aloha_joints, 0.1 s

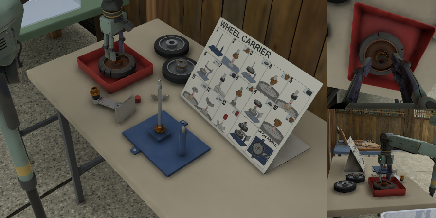R joints -43 102 78 118 73 95 18, 618 -130 83, 0 0 -100, -100 10 0, 48. Torso joints 565. Base. Camera -391 -926 915, 65 38 -66, 51 -86 0
[-0.743, 1.782, 1.354, 2.057, 1.281, 1.660, 0.318, 0.40, 0.565, 0.000, 0.000, 0.000]

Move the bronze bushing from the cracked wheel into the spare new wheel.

[-0.744, 1.761, 1.388, 2.074, 1.315, 1.637, 0.312, 0.40, 0.566, 0.000, 0.000, 0.000]
